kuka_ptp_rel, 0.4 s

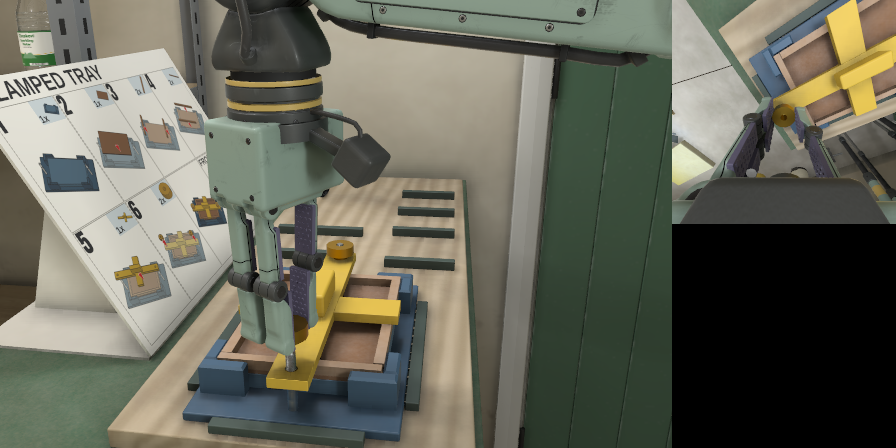R joints -45 114 89 77 66 96 -163, 796 37 109, 0 0 -100, -77 -64 0, 27. Torso joints 585. Base. Camera 839 457 326, -18 -93 -33, -98 20 -2

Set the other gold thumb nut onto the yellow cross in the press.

PTP_REL {A1 -0.59, A2 -0.50, A3 0.41, A4 1.16, A5 0.32, A6 -0.92, A7 -0.76}
GRIP(0.0)
